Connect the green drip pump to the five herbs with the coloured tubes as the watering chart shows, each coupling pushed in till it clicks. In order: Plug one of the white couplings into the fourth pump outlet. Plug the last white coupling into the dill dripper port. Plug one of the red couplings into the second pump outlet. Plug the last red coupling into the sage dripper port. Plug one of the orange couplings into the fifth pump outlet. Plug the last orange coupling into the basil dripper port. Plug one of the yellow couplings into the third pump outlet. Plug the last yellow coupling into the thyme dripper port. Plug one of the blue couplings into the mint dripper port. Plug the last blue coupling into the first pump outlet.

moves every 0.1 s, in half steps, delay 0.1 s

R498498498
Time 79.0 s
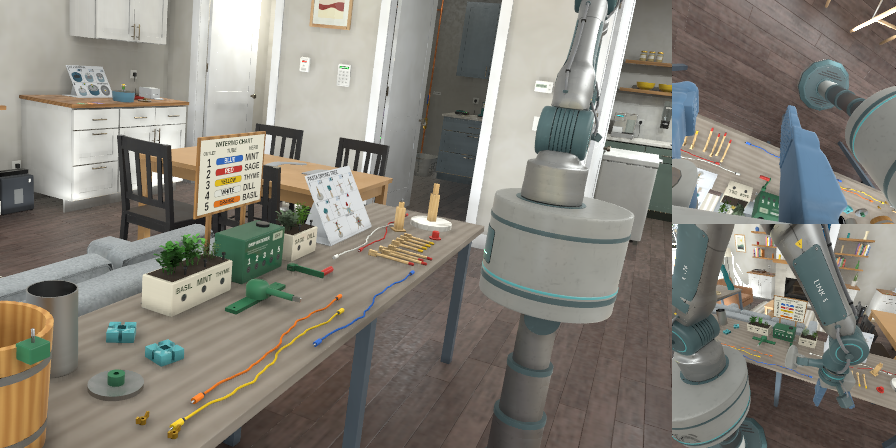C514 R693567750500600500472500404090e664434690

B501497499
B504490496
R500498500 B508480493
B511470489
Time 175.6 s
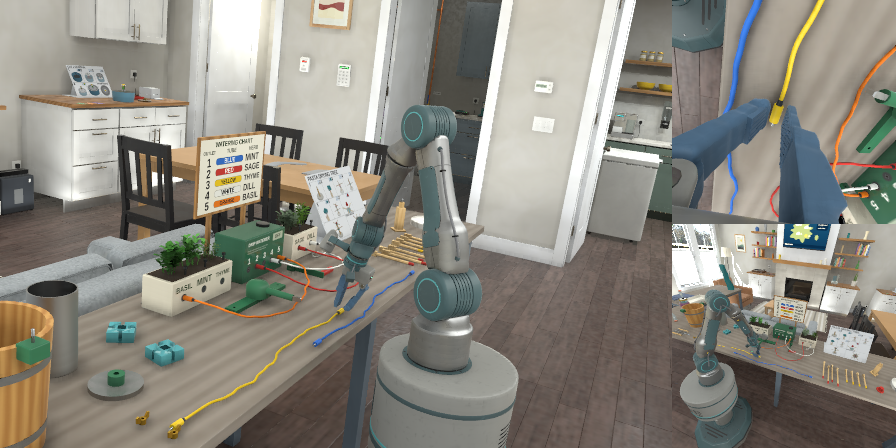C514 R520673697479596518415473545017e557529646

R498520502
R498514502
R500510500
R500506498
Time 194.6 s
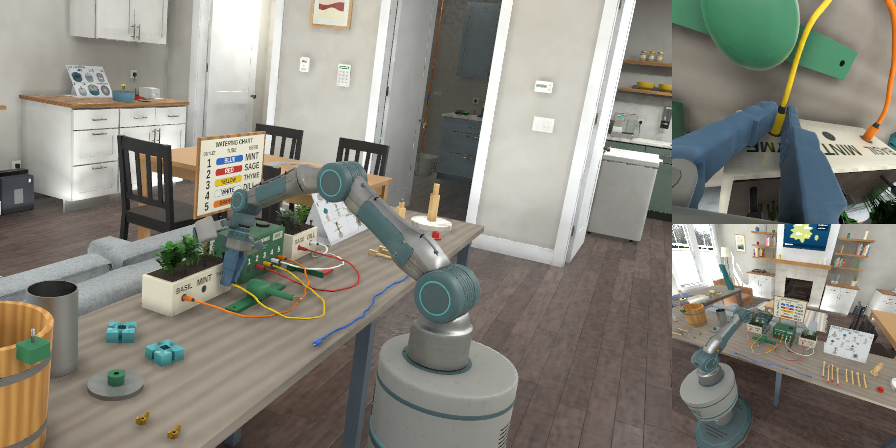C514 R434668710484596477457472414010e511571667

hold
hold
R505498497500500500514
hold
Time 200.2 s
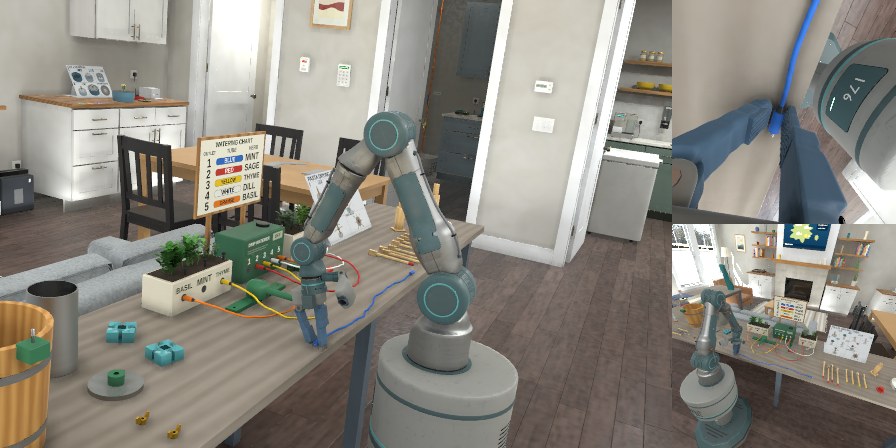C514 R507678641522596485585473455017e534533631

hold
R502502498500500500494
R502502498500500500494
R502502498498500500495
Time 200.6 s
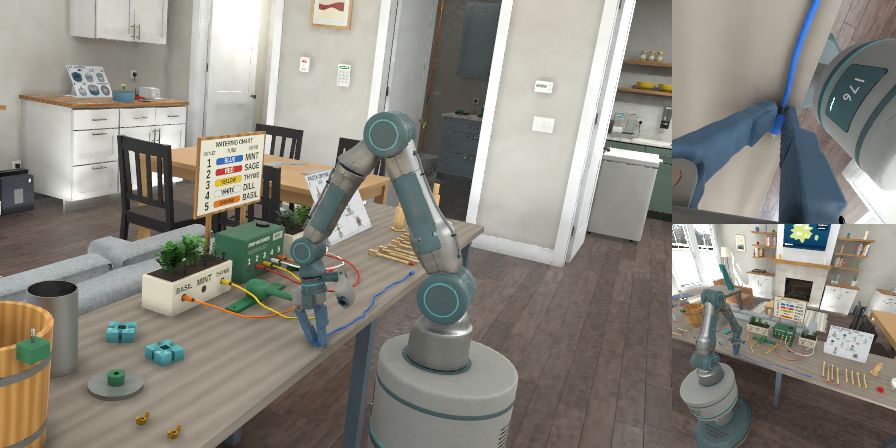C514 R507678641523596486585473455011e534533631

hold
R500490500500500502500
R498470502501502504500
R488442508506508512500
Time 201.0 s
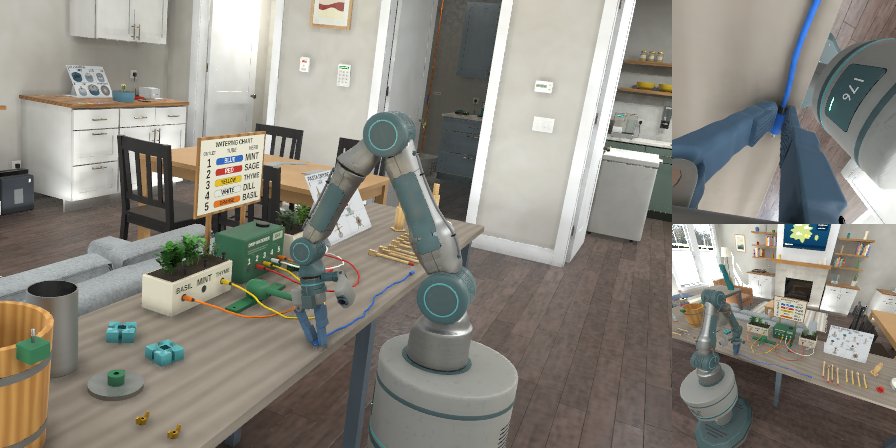C514 R507677641522596485585473455011e537532630

R474418515513518523500
R462408522520526537500
R455410527526528547500
R448416529527530553500
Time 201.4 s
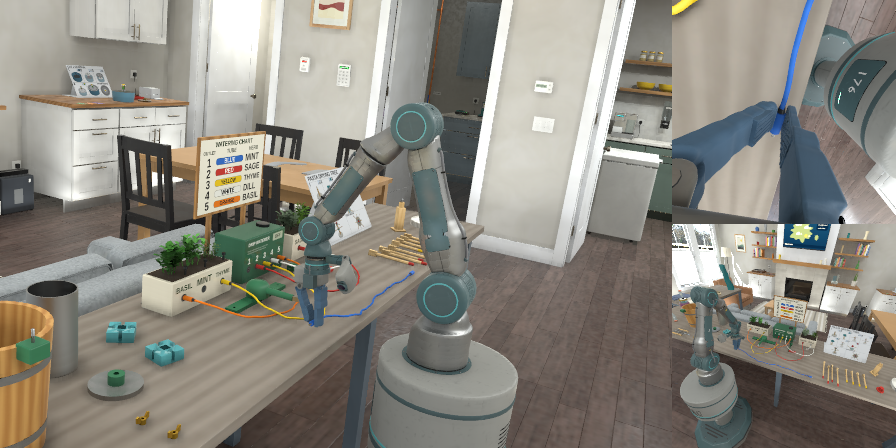C514 R501661645501600494581496441011e559523620

R442420532525530555500
R439420536519532553500
R434422539513536552500
R427424541505538550500
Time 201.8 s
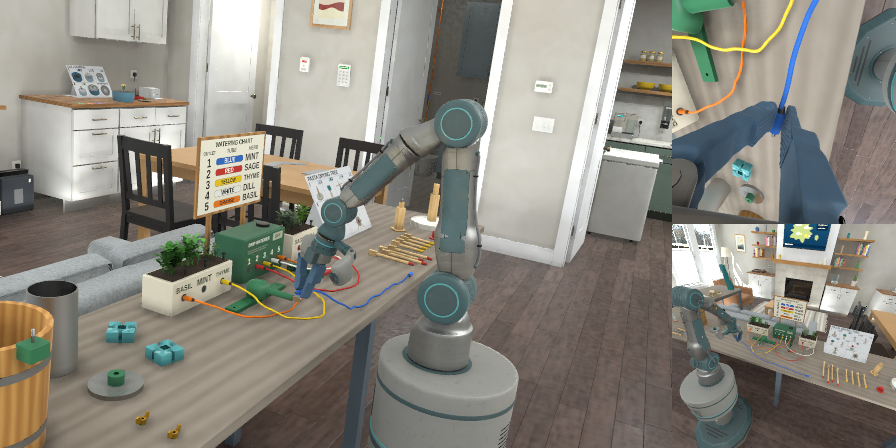C514 R489644652465593515560534427011e576521613

R418430547498540547500
R410442554489540539500
R403458556483542529500
R399478559479542522500
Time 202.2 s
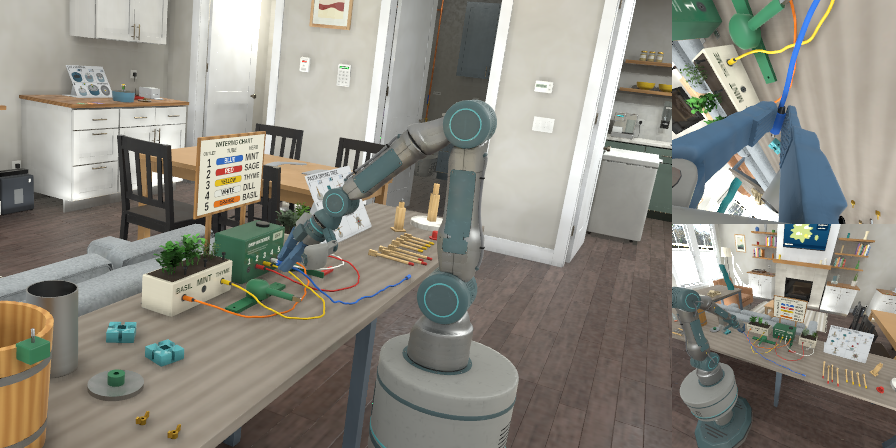C514 R471631662445580525524543413011e572521615

R399500559474542515500
R405524557470540504500
R412544554469540493500
R420558548465538482500
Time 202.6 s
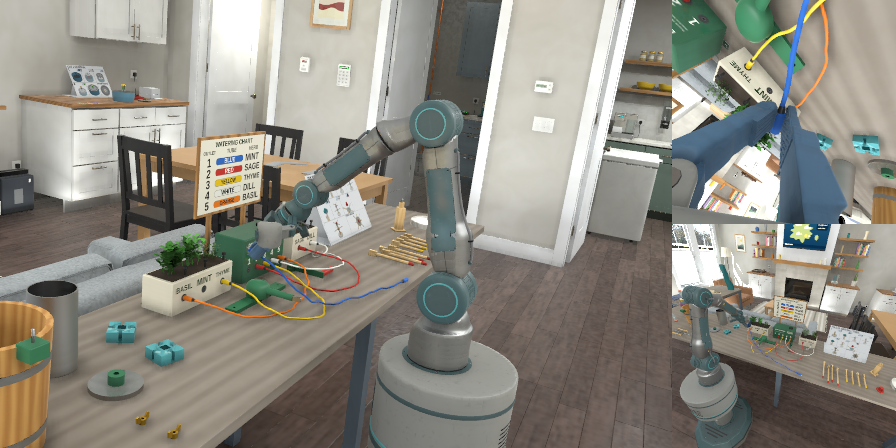C514 R451633675448582525493526404011e550526625

R431566542459534474500
R441570534453528471500
R449574526446520474500
R455580519446516478500
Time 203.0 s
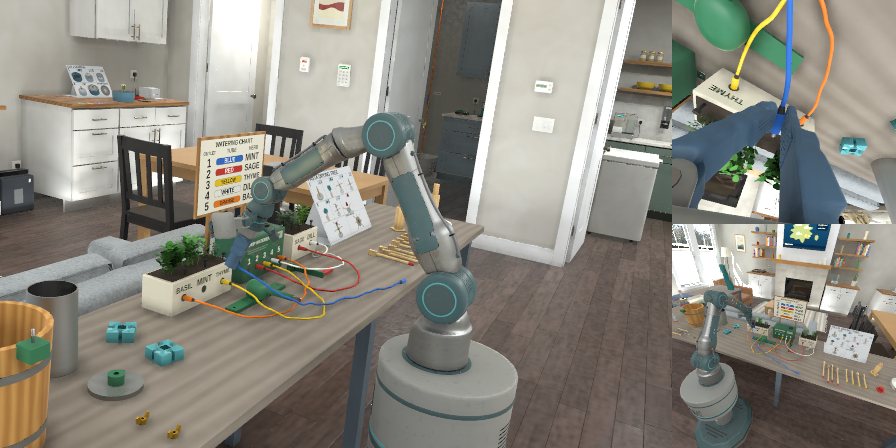C514 R436647683469595507473498404011e526541641

R462586516451516479500
R473582510465514482500
R487568505480510489500
R496542501491506496500
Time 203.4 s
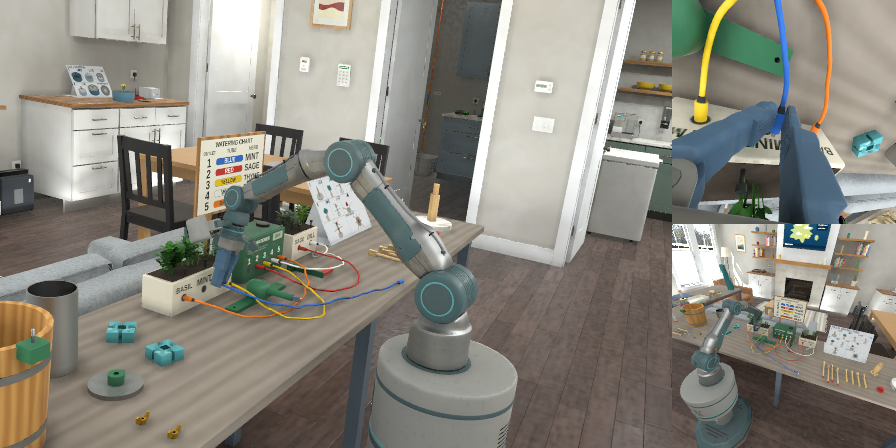C514 R429664687483596479461474412011e511560654

R500516500
R502502498500502500500
R502498498
hold
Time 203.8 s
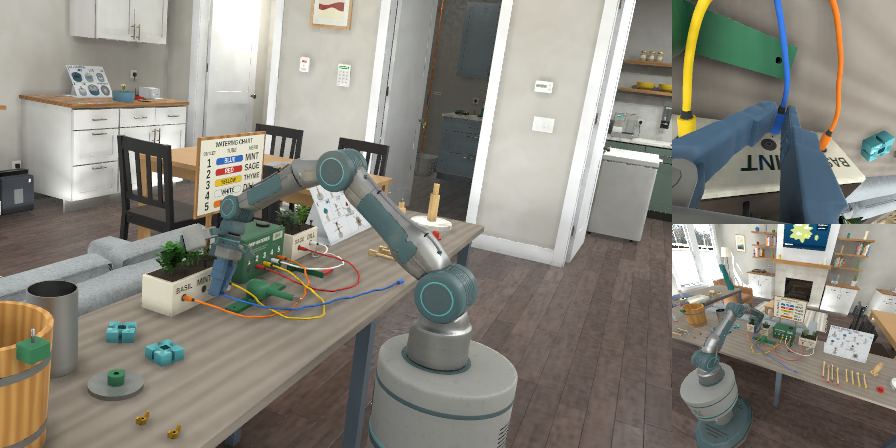C514 R429668687483596477458472413011e510562655

hold
hold
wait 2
R496498501500502498500
R490498506500504498500
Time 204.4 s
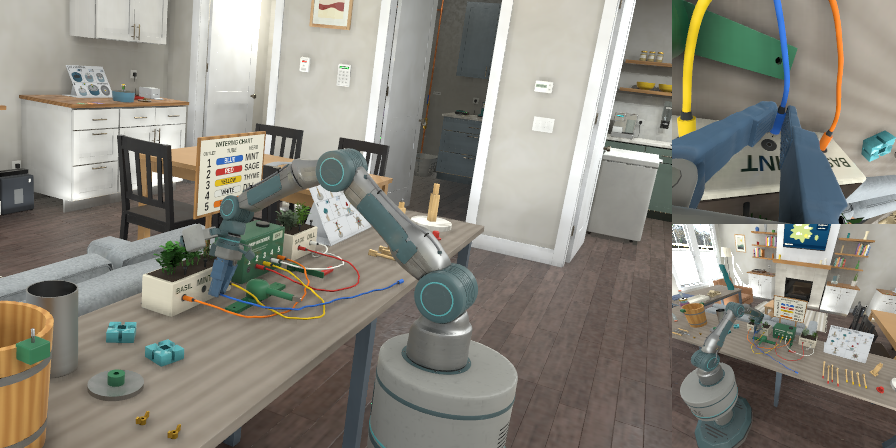C514 R428668687483596477458472414011e509562655

R488498506
R488496506
R489498504
R488498506
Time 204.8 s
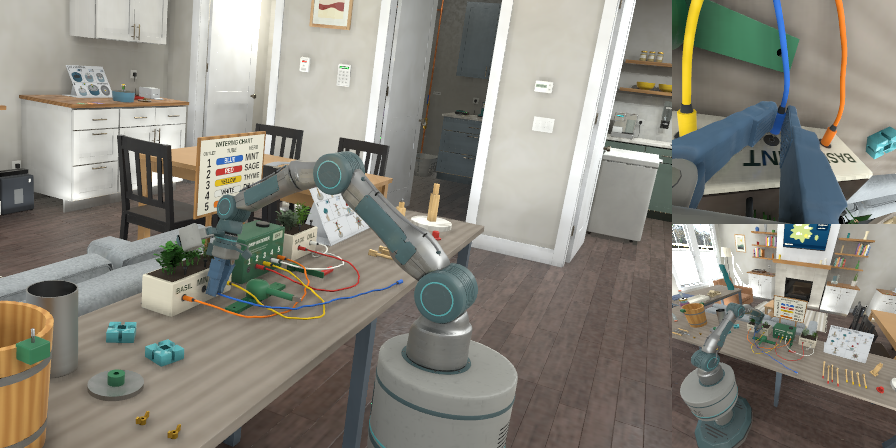C514 R426668688484596478457473414011e508565656

R490496506
R486496507
R484496509
R481496510
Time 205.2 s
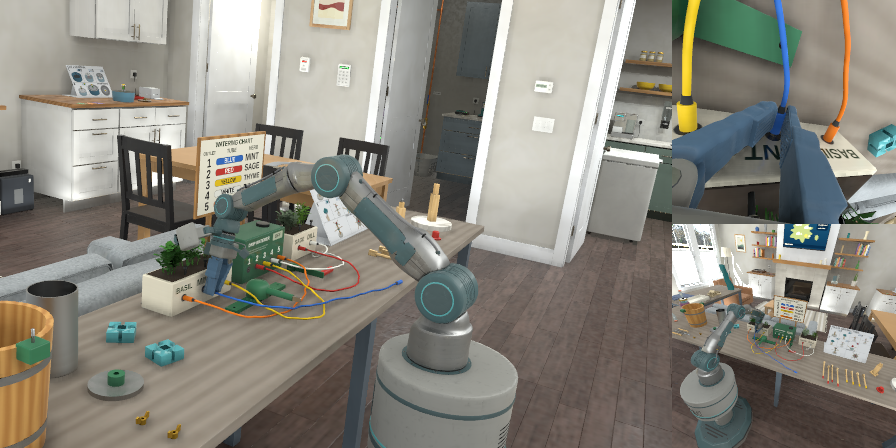C514 R424668689485596477457473414011e506567657

hold
hold
R498498500
R505498497
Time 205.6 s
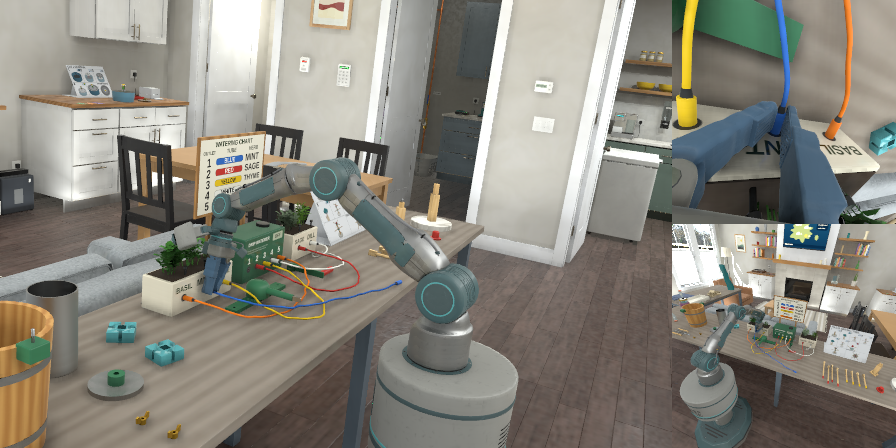C514 R423668690485596477456473414010e506568657

R507498495
hold
hold
R502496498500500500500
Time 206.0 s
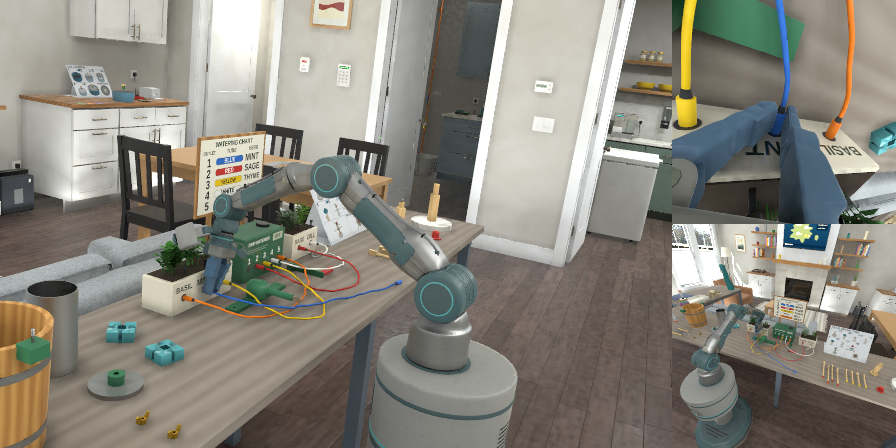C514 R423668690483596478457473414011e507566657

hold
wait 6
R502498498500500500513
hold
hold
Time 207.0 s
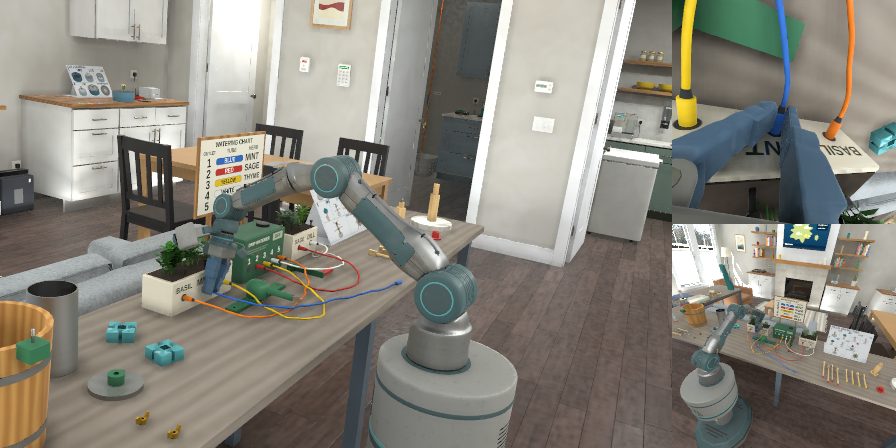C514 R423668690483596478457473414015e507567657

hold
hold
R510484500
R526466504500502500500
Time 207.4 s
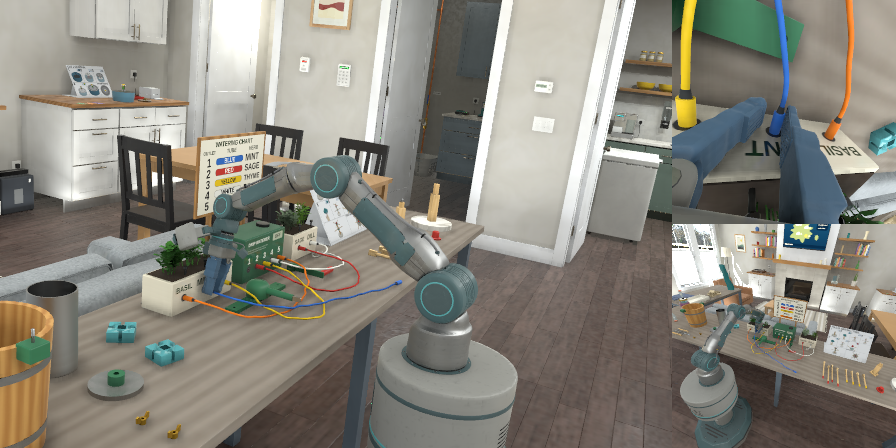C514 R424667690483596478457473414024e507566657

R548444515503510503500
R573430533509522504500
R588430548519532508500
R594440558528536510500
